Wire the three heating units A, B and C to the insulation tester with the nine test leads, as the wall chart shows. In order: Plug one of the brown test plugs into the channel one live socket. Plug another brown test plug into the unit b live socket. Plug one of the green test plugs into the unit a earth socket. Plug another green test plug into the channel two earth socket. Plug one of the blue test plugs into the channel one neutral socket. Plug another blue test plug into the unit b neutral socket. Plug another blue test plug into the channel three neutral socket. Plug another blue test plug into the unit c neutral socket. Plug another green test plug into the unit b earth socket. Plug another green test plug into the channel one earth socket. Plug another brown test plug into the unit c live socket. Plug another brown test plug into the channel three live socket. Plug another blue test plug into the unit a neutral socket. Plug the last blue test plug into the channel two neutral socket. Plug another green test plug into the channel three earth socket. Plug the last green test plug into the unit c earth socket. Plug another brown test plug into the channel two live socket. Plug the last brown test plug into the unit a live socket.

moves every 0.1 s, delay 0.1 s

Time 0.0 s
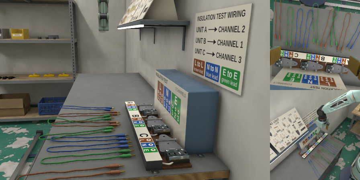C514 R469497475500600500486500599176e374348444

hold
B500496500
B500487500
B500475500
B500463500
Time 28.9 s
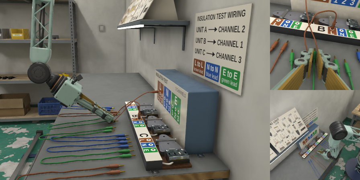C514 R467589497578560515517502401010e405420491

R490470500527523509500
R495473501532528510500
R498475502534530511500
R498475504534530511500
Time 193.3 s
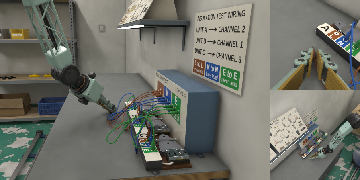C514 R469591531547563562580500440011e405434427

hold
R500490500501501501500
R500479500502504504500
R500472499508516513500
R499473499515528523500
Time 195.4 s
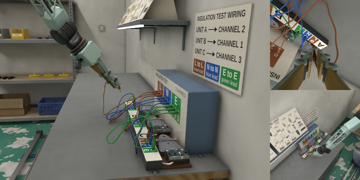C514 R474559534560573532443511582011e392419423

R523505510523533512500
R528519509517523508500
R530529507509511503500
R527530504
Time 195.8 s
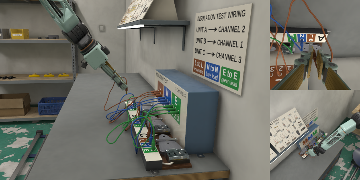C514 R484564538560576526486478597011e397428427

R518527503
R509522502501499498500
R503511500
R501504500
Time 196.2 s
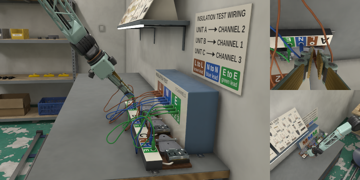C514 R491574539561574527487476596011e402439430

hold
hold
R500503500500500501500
R500506500
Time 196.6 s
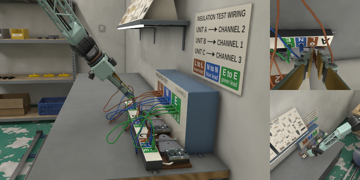C514 R491575539561574527486476596011e402440430

R500509500
R500509500
R500509500
R500510500
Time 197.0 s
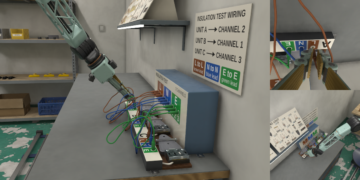C514 R491578539561575527487476596011e403442431

R501513500
R501515501
R501517501
R502517501
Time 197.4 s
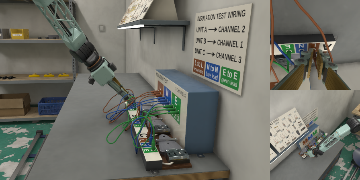C514 R491581539562574527486476596011e403444432

R502516501
R502514501
R501508500
R500502499
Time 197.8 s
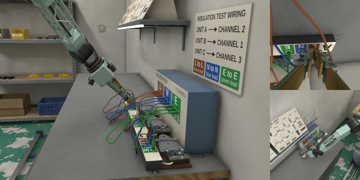C514 R491581539563573527486476596011e403445432

R500501499
R500501500
hold
hold
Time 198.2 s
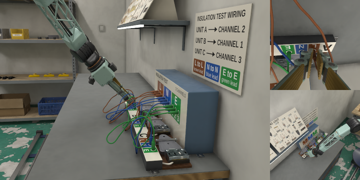C514 R491581539561574527486476596011e403444432

R500500500
R500499500
hold
hold
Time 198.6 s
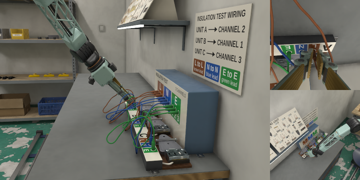C514 R491581539561574527486476596011e403444432

R500499501500500500510
hold
hold
R500499500
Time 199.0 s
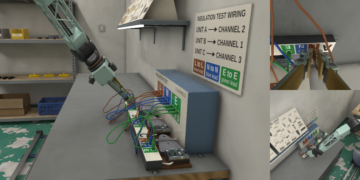C514 R491581539561575527486477596018e403444432

hold
hold
R497496499
R490489496
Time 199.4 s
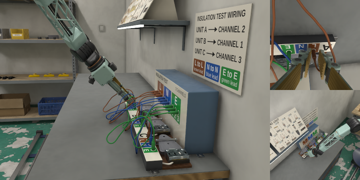C514 R491581539561575527486476596021e403443432

R481478495
R474468495
R470461494
R467457491
